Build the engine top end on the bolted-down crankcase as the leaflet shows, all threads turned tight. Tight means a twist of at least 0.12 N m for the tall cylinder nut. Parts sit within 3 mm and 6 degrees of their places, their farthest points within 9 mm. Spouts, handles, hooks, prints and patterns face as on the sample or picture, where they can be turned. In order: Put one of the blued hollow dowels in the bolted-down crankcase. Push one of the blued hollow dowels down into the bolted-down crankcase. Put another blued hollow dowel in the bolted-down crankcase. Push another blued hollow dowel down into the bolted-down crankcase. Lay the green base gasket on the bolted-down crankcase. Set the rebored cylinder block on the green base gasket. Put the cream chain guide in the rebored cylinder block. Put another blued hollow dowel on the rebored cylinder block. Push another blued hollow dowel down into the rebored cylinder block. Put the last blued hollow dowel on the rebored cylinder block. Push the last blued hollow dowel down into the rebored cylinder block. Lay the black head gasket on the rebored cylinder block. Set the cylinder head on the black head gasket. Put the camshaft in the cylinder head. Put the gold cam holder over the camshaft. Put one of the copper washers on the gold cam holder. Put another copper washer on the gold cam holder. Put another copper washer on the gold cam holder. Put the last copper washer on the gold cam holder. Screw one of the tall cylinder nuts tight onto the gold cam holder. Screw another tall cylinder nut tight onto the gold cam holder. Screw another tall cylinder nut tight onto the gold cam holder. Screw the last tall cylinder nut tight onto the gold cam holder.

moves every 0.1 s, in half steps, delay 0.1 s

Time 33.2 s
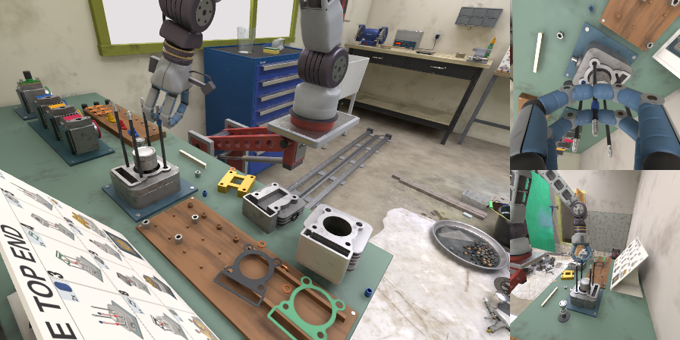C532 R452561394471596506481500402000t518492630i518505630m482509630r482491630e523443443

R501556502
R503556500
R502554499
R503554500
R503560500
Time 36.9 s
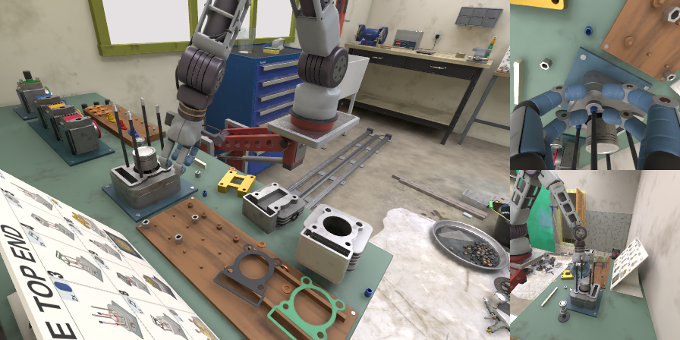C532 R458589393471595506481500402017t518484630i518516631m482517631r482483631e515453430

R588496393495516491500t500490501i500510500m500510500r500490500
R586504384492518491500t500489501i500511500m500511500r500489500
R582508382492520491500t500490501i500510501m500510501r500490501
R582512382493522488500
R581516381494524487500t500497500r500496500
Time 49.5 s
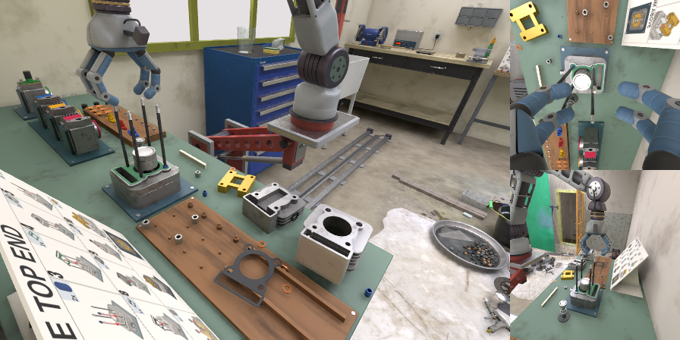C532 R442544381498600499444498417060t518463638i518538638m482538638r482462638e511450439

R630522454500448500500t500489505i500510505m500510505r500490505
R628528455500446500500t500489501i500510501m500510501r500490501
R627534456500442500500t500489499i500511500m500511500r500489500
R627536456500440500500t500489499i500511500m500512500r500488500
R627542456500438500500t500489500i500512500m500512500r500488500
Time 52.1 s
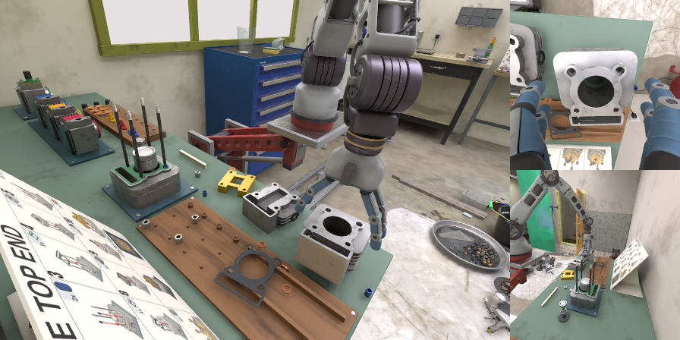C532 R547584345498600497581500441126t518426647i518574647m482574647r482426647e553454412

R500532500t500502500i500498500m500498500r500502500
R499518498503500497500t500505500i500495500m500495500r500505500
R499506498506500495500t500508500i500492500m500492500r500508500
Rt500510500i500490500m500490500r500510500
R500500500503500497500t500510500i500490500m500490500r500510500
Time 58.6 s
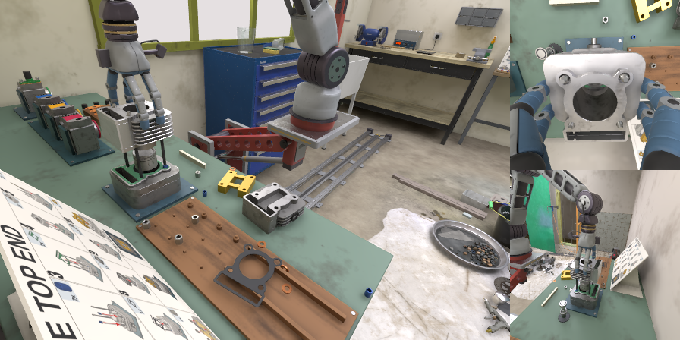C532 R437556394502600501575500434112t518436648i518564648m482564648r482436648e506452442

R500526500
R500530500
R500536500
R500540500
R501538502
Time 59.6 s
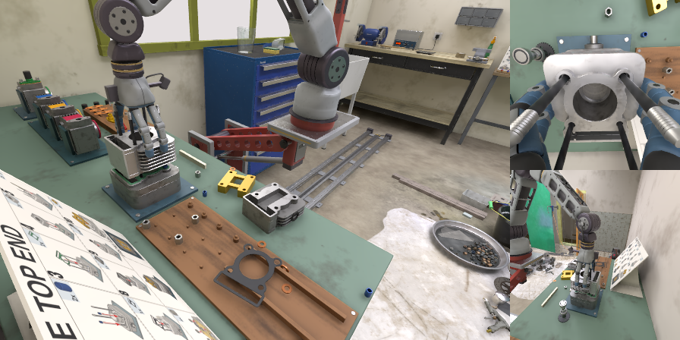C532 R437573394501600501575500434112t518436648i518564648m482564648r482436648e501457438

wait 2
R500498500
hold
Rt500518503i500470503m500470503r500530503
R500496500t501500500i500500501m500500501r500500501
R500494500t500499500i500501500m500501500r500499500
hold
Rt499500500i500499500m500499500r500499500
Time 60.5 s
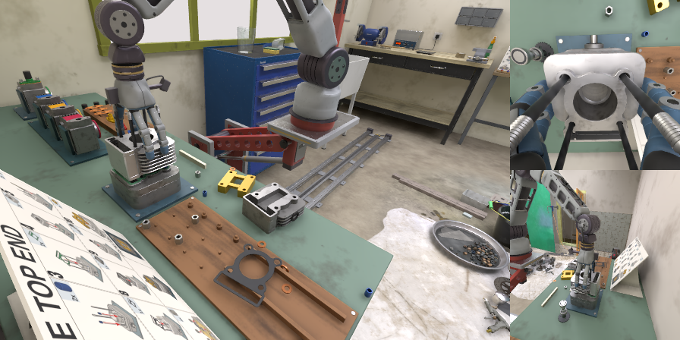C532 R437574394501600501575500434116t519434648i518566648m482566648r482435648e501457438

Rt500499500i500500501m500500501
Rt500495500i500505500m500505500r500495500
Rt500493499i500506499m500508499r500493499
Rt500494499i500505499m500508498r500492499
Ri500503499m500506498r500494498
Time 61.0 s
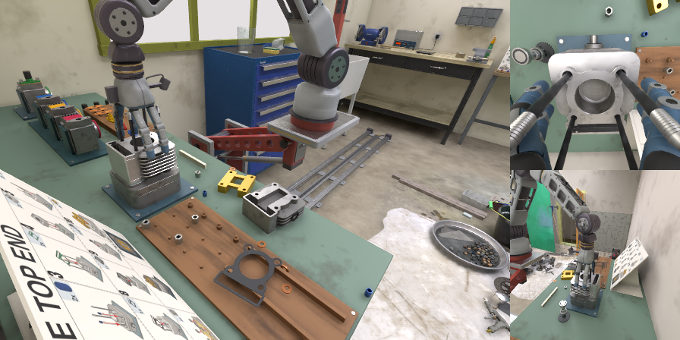C532 R437573394501600501575500434125t518429648i518570648m482571648r482429647e501457438

Ri500502500m500504499r500496499
R500496500i500502500
R500482500i500501500
R500462500r500501500
R500430500m500499500r500502501
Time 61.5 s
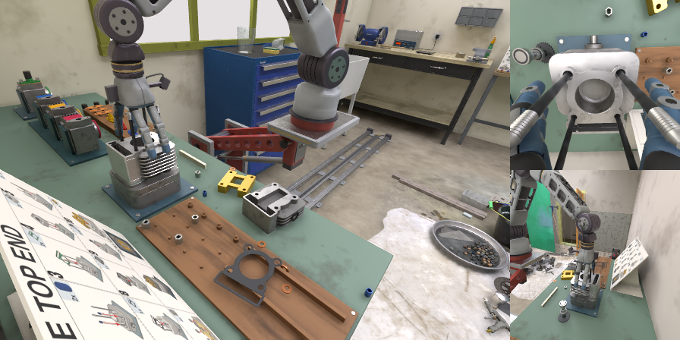C532 R437573394501600501575500434126t518426647i518574647m482577646r482423646e501457438

R500406500m500497501r500503501
R501394502
R502402506499502496500t500502500i500499500m500496501r500503501
R511424530495512491500t500505500i500495500m500494500r500506500
R520448556490524485500t500508500i500492500m500491500r500509500
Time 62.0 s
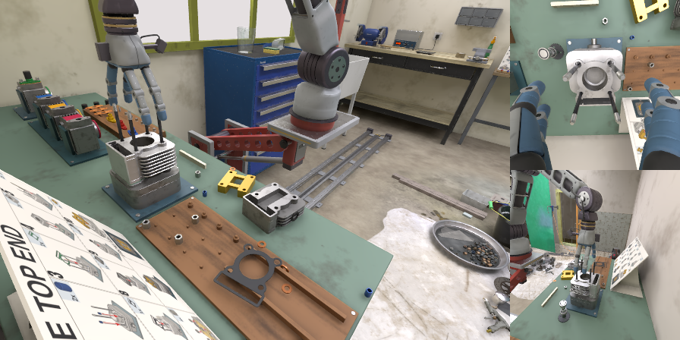C532 R437550394502600501575499434126t518426647i518573647m482574647r482426647e508450443

R529476580485534479500t500510500i500490500m500490500r500511500
R528498588483540473500t500510499i500490499m500490499r500510499
R525520588484544467500t500508499i500490499m500489499r500510499
R520538585485548463500t500506500i500490500m500490500r500510500
R515556578488550456500t500505500i500489500m500490500r500511500
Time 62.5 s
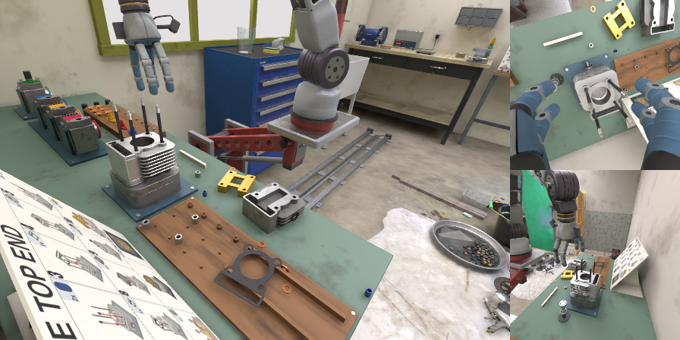C532 R444545412519597486551478417102t518441646i518559647m482559647r482441647e510445456

R508568573489552452500t500506500i500489500m500489500r500511500
R500576564491550448500t500507500i500488497m500488497r500512497
R498582558494550445500t500508500i500489492m500488492r500511492
R496586552497546443500t500508500i500489488m500489488r500511488
R493588549500544443500t500508497i500490487m500490487r500510487
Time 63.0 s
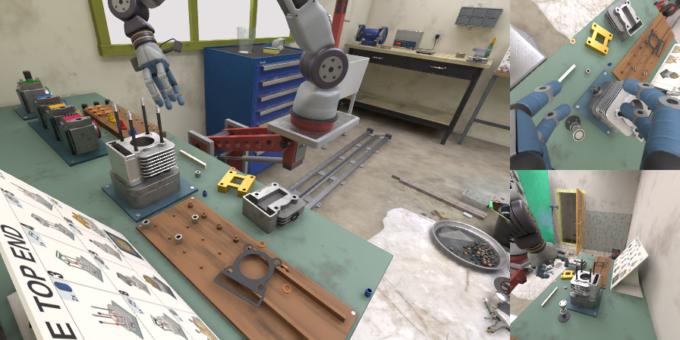C532 R446561429546581463498460408076t518450647i518542644m482541644r482459644e493454466

R490590544502540442500t500509493i500490491m500490491r500510491
R488592543505536442500t500509490i500490495m500490495r500510495
R489594540506530444500t500509487i500489498m500490498r500510498
R489592540507526445500t500510490i500490499m500490499r500510499
R490592539507522451500t500509494i500495500m500495500r500505500
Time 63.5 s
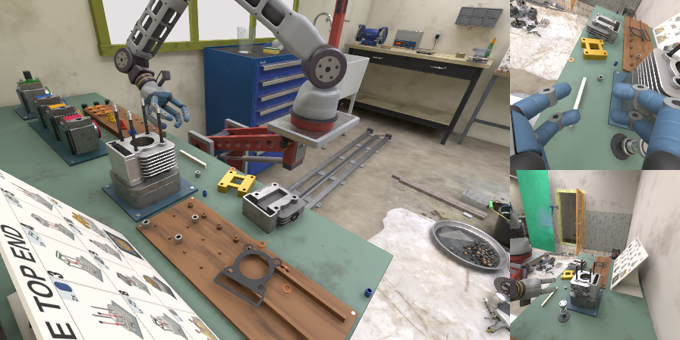C532 R445580438563557447454473415049t518463638i518528631m482527631r482473631e469480475

R489588537506518457500t500508498i500495500m500495500r500505500
R491572528505510468500t500506500i500496500m500496500r500504500
R494550521504506479500t500505500
R498526510t500506500
Rt500505500
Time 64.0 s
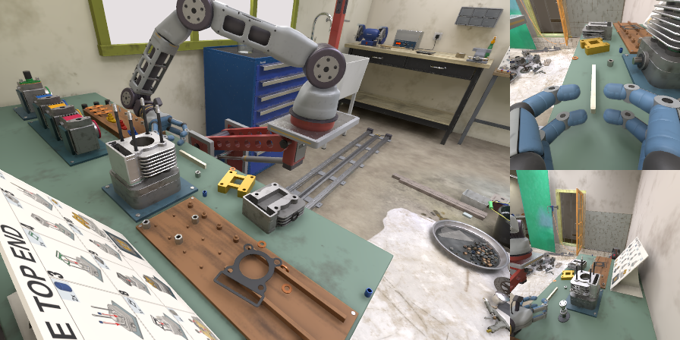C532 R443600447572534439436498423027t518476631i518518630m482518630r482482630e457506483

Rt500505500
Rt500501499i500497499m500497499r500503499
Rt500504497i500492496m500492496r500508496
R505502496t500501500i500499500m500499500r500501500
R512504490i500502501m500503501r500498501
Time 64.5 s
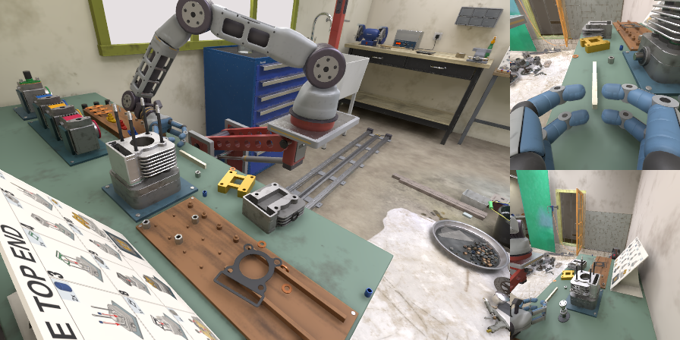C532 R443602448572533439435500424016t518482630i518515629m482514629r482486629e456507483

R520508484
R526512479
R526512479m500501501
R523510481
R514508489501500502500t500504500i500497500m500497500r500503500
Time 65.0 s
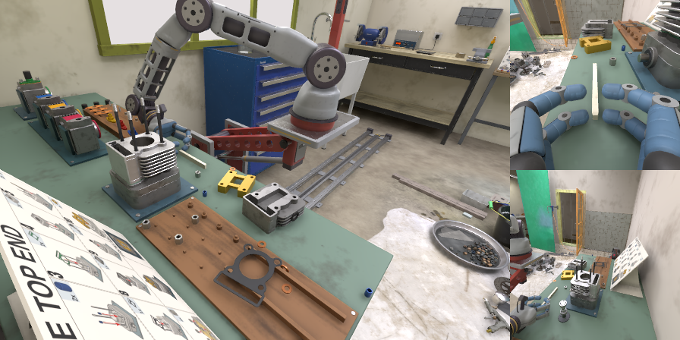C532 R448604444572533439435500424017t518483630i518516630m482517630r482484630e457506481

R508504494505500503500t500506500i500496500m500495500r500504500
R503502497505500506500i500496500m500495500r500504500
R502500499t500504500i500496500m500495500r500504500
R500500500501500502500t500503500i500496500m500495500r500504500
Rt500503500i500496500m500495500r500504500
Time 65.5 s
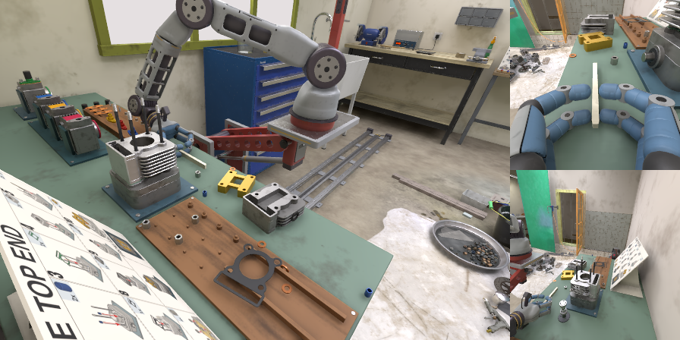C532 R450606442571536440435500424007t518489630i518512630m482512631r482488630e457504479

Rt500503500i500496500m500500499r500499500
Rt500504500i500496500m500501499r500499500
Rt500504500i500496500
Rt500499500i500499500m500498500r500502500
Rt500501498i500497497m500494497r500505497
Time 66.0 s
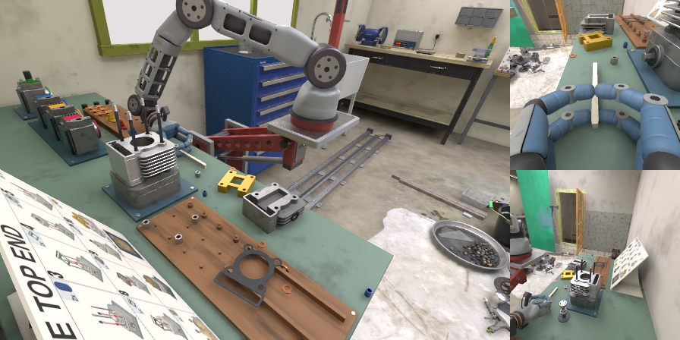C532 R450606442571537440435500424000t518494631i518507631m482512631r482488631e458504479

Rt500500498i500498498m500496498r500504498
Rt500504497i500494496m500492496r500508496
Rt500503498i500495497
R500498500t501500500i500499500m500497499r500503499
R500486500t500499500r500502499
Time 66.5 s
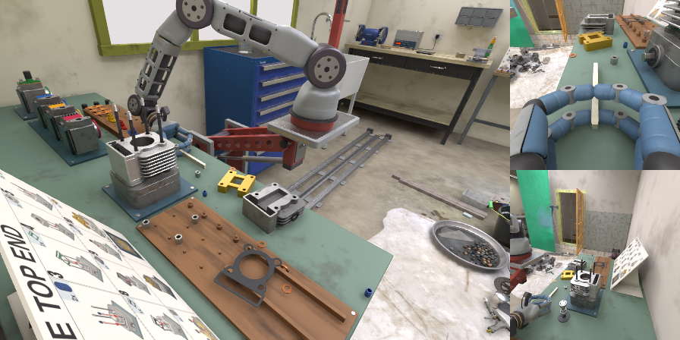C532 R450606442571537440435500424000t518493629i518506629m482510630r482490630e458504479

R500472500t500499500
R496456498507502499500t500501500
R492440493516502497500t500503499i500497498m500495497r500505497
R481412487535506495500t500506497i500492495m500490494r500510494
R471388480553510493500m500489494r500511494
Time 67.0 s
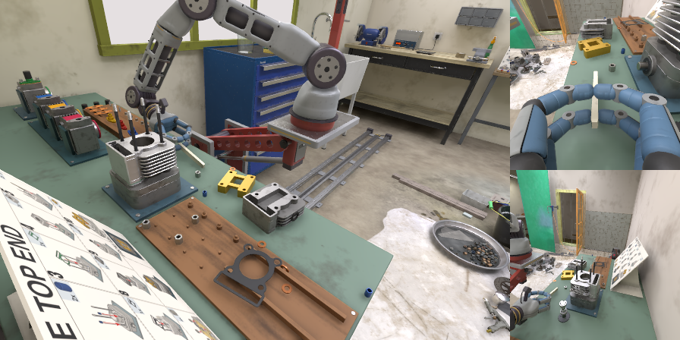C532 R449597442571539441435504424000t519493630i518506630m482510630r482489630e460496478

R462372472569516493500t500501499i500498499m500496498r500504498
R455372464580522494500t500499500i500501500m500498499r500502499
R450376458588528498500
R447384450589534502500
R443394443589542508500t500502499i500497499m500495498r500505498
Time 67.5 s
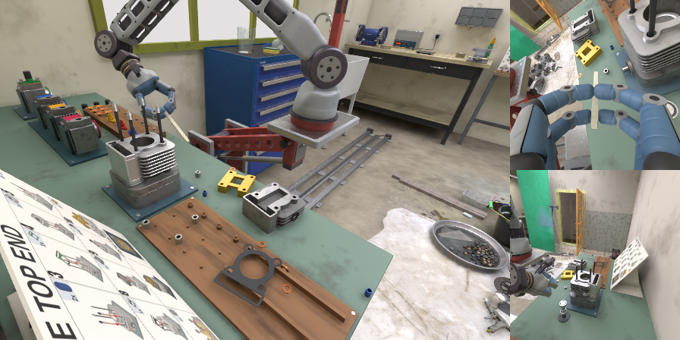C532 R440572436567562459428542446000t519492630i518506629m482510630r482489630e474473468

R442404434587546515500t500506496i500491495m500490494r500510494
R437418419583550520500t500508495i500488493m500486492r500514492
R436436405580552525500t500504498i500494497m500492496r500508496
R443460389574552530500t500500501i500501500m500498499r500502499
R456478376566550534500t500499500
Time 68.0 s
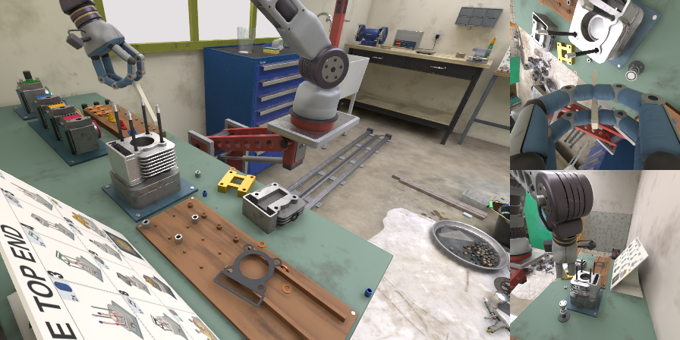C532 R425548421550587495414550514000t519494629i518505629m482509630r482489630e480470450

R476494372553544534500t500499500i500501500
R497504382540536530500r500503499
R511504412525524521500t500502499i500497499m500495498r500505498
R513502443516514513500t500505496i500492495m500490494r500510494
R507498474t500508495i500488493m500486492r500514492
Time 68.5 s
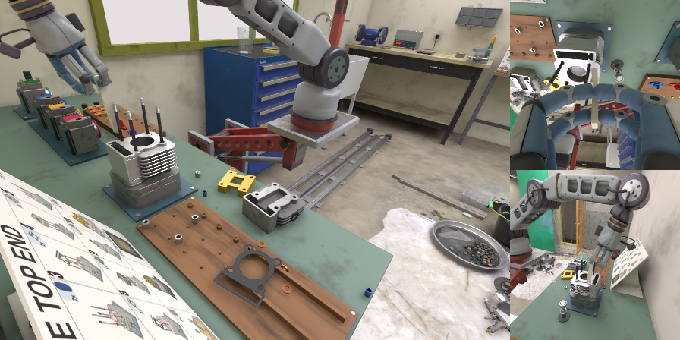C532 R418544390528593525421507562000t519492630i518506629m482510630r482489630e479488426

R502500490501502502500t500506497i500491495m500489494r500511494
Rt500501500i500499500m500495498r500505498
Rt500498501i500502501m500498499r500502499
hold
R500502500498500501500i500501500
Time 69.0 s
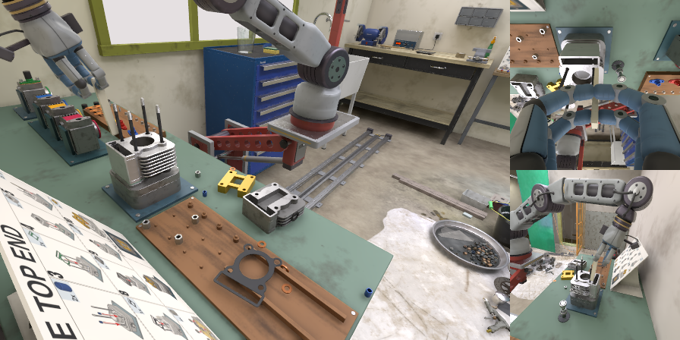C532 R419544387526593527423503564000t519493630i518506629m482510630r482489630e480491424

R500502500493498503500t500502499i500498499m500495498r500505498
R500502500488496507500t500505496i500492495m500490494r500510494
R498500501485496507500t500508495i500488493m500486492r500514492
R500502500488498507500t500505497i500492495m500489494r500511494
Rt500501500i500499500m500495498r500505498
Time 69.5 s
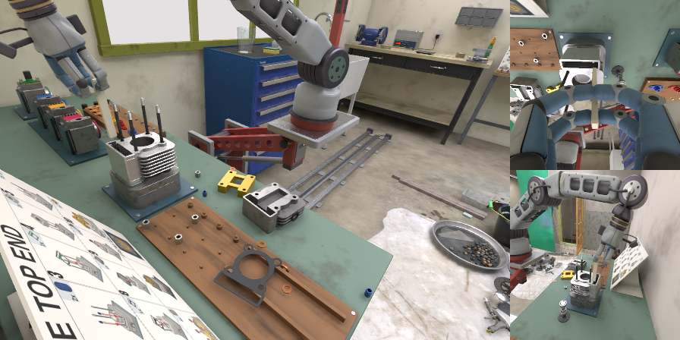C532 R418545387523595523422504563000t519493629i518505628m482509630r482489630e483483427

Rt500498501i500502501m500498499r500502499
Ri500502501
hold
Rt500502499i500498498m500495497r500506497
R500500500t500506497i500492495m500489494r500511494
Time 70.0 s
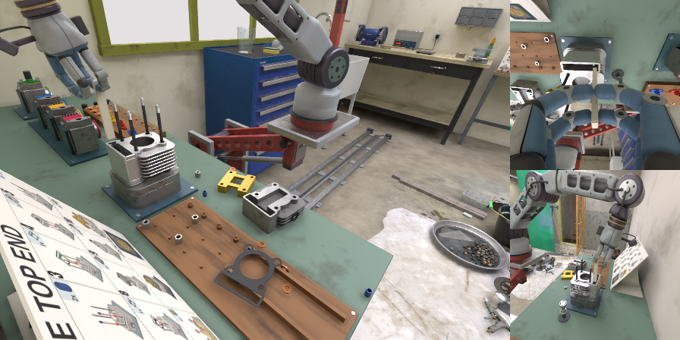C532 R418545387520596519422505562000t519491630i518507629m482510630r482489630e484480428

R500506500503502500500t500508495i500489492m500486491r500514491
R500512500505504503500t500505497i500492496m500489494r500511494
R500514497505504503500t500500499i500499500m500495498r500505498
R502512499t500498501i500502501m500498499r500502499
R500512500t500498501
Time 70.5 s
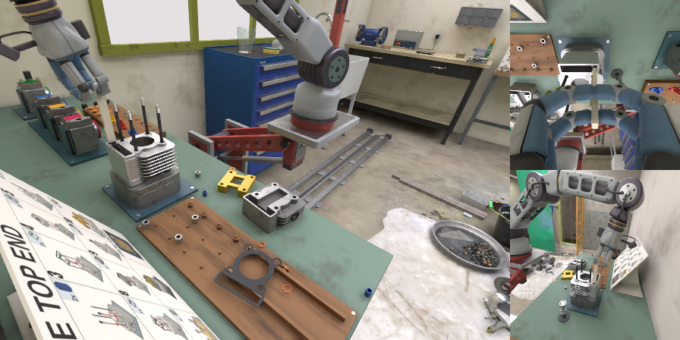C532 R418547387519596521423502564000t519493629i518505628m482509630r482490630e484481427

R500510500
R500510500t500501499i500498499m500495497r500505497
R500508500t500505497i500493496m500490494r500510494
Rt500508495i500489493m500486491r500514491
Rr500514492
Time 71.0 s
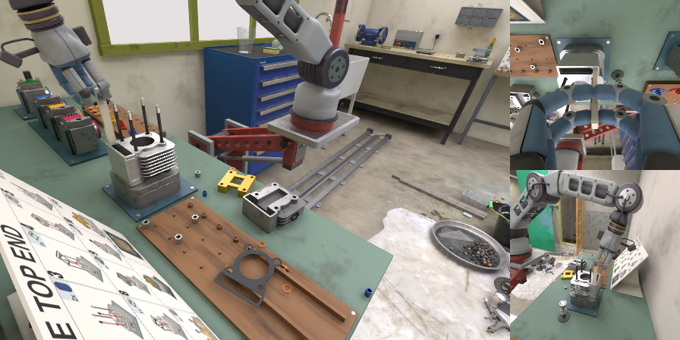C532 R418549387519596521423501564000t519492629i518506628m482510630r482489630e484481427

Rt500502499i500496498m500492496r500508496
Rt500498501i500502501m500498499r500502499
Rt500497501
R500508500i500502501r500502499
R500524500t500501500i500499500m500495498r500505498
R498542501t500505497i500493496m500490495r500510495
R498554501t500508495i500489493m500486492r500514492
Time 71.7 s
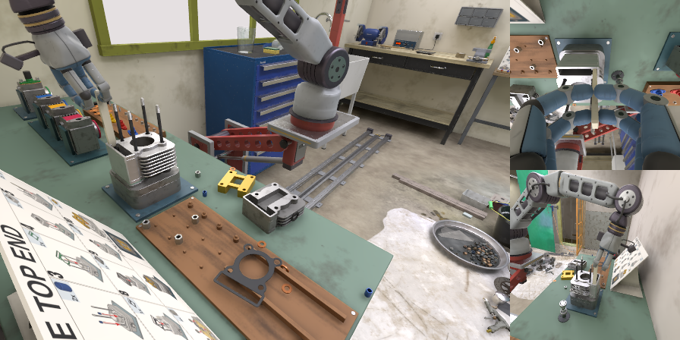C532 R418551387519596521423501564000t519491629i518507629m482510630r482489630e484481427

R498558501
R500552500t500502499i500496498m500492496r500508496
R500544500t500498501i500502501m500498499r500502499
R500536500i500503501
R500534500
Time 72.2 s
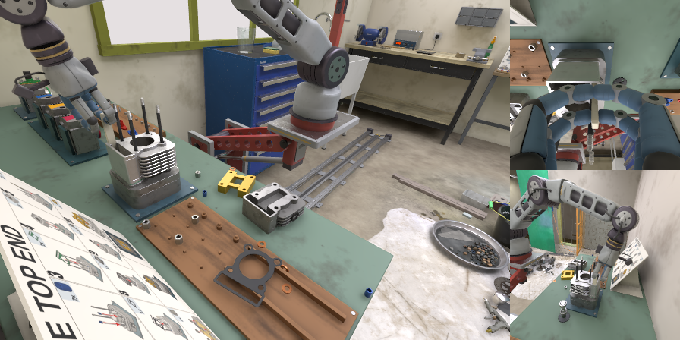C532 R418563387519596521423502564000t519493628i518505628m482509630r482490630e482484426

R500532500t500501500i500499500m500495498r500505498
R502532499t500505497i500493496m500490494r500510494
R502528499t500508496i500489494m500486492r500514492
R502520499i500490494
Rt500502499i500496498m500492496r500508496
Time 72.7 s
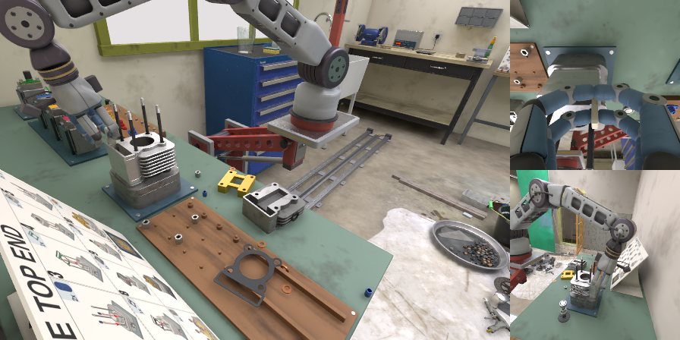C532 R418572387519596521423501564000t519493628i518505628m482509630r482489630e481486425

Rt500497501i500502501m500498499r500502499
hold
Ri500502501
R500500500498500501500
R500500500495500504500t500498501i500503501m500500499r500501500
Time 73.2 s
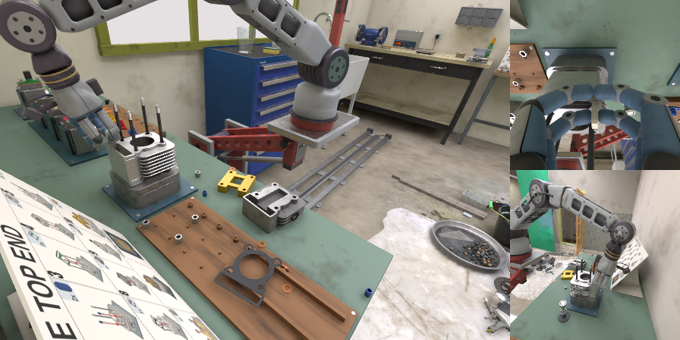C532 R419573387519596521423501564000t519491629i518507629m482510630r482489630e481487425

R500498500494502505500t500494501i500508501m500504500r500497500
Rt500492502i500510502m500507501r500494501
R500500500498500501500t500493501
hold
hold
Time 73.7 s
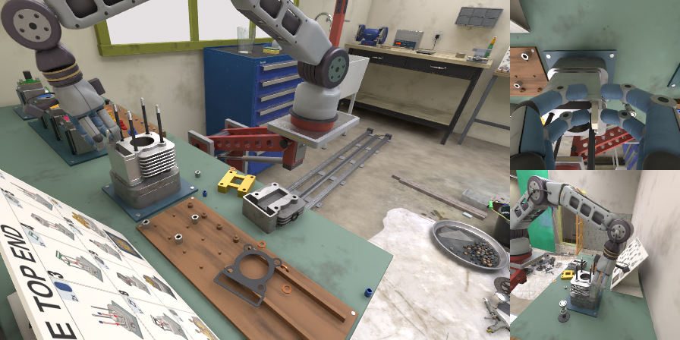C532 R418573387517597518424502564014t519485631i518514630m482514630r482485630e482484426

Rt499500500
hold
Rt500501500
hold
R500492500
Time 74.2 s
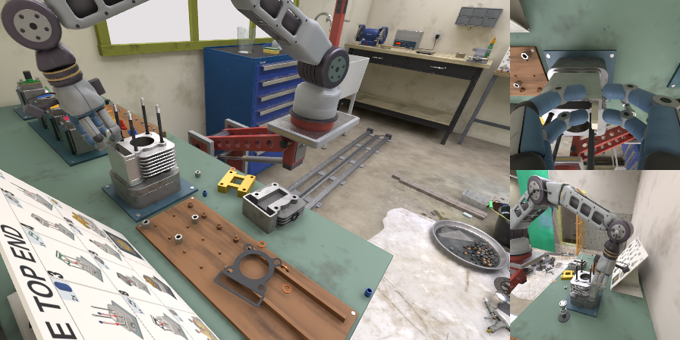C532 R418573387517597518423502564018t518483631i518517631m482517631r482483631e482484426

R499476498
R501458494498496501500
R503446485496488501500
R517450463492470499500t500499500
R536468437487446500500
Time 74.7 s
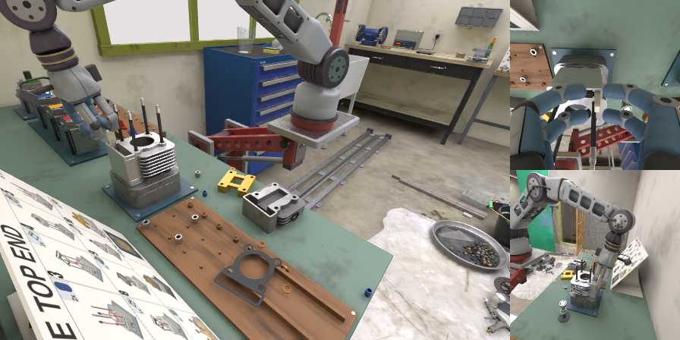C532 R419566386516597517421502561018t519483631i518517631m482517631r482483631e484481427

R559490424483424501500
R575510431481412502500
R581526450483406504500
R583536469485404507500
R581540486486402509500
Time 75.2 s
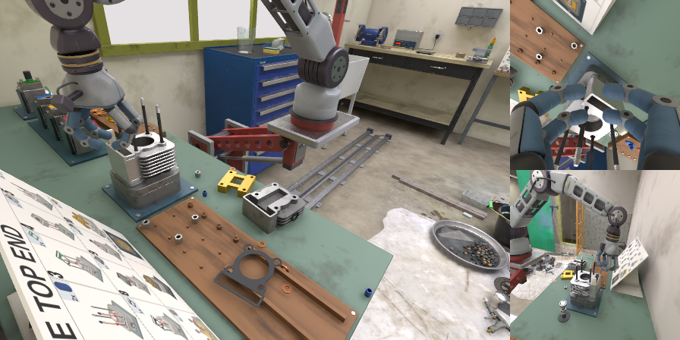C532 R435565369504599510400505494019t519482631i518517631m482517631r482483631e496471423

R580544500489402509500
R576544511492402512500
R571548517496402514500
R567550526500402516500
R566554531501404517500
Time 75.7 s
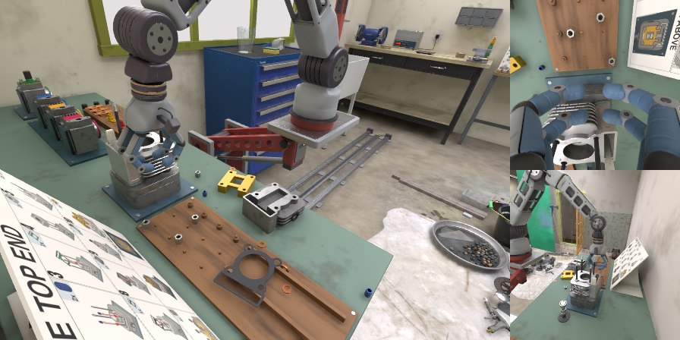C532 R453577370490599500439494421019t519482631i518517631m482517631r482483631e510458426

R566558540502404519500
R562564548506404521500
R550560549508416519500
R535550544507438515500
R523540535504456512500
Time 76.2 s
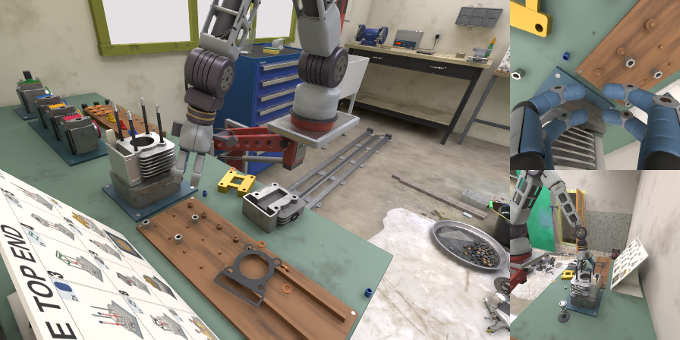C532 R467591381477597491514494401019t519482631i518517631m482517631r482483631e517453428

R518534532506466511500
R515530531505470509500
R511528527503476507500
R507524525502482506500
R504518517503486503500
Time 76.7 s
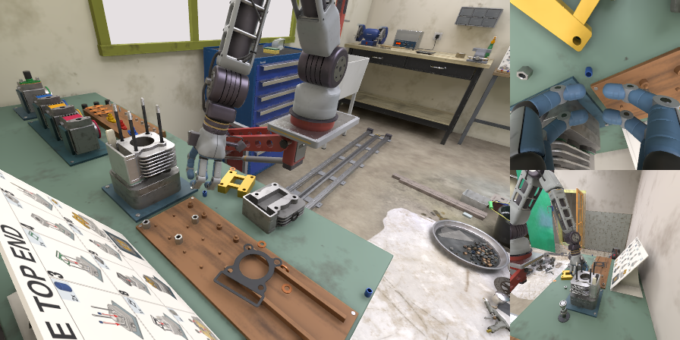C532 R471599388473595487540499408019t519482631i518517631m482517631r482483631e516454428

R502510509
R500504503501498502500
hold
hold
hold
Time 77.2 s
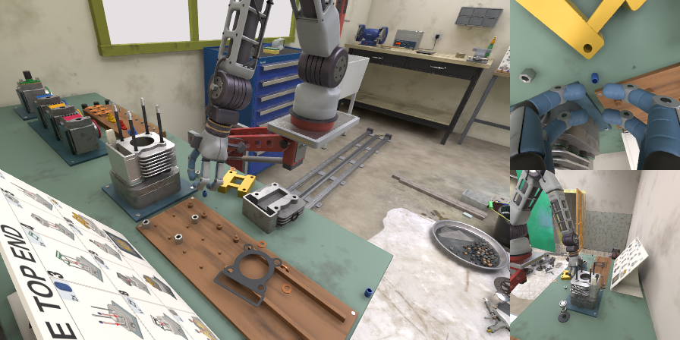C532 R472601390472595487544501410019t519482631i518517631m482517631r482483631e514455428

R499492508503500500500
R499482514504498499500
R499472511504494499500
R502472499506490498500
R501488489507488492500
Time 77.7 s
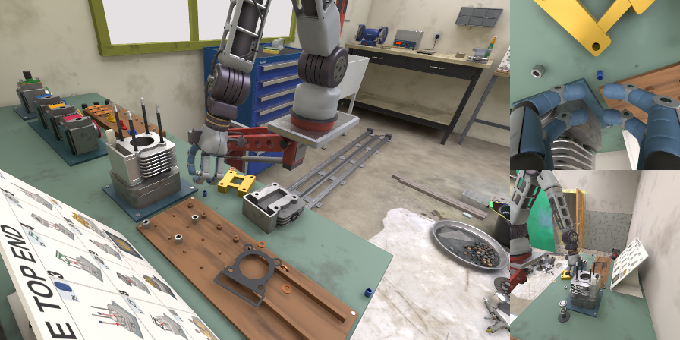C532 R472597392473595488547503412019t519482631i518517631m482517631r482483631e516452430

R501510482507486487500
R499526486504490486500
R499530496503494487500
R498522501502496490500
hold
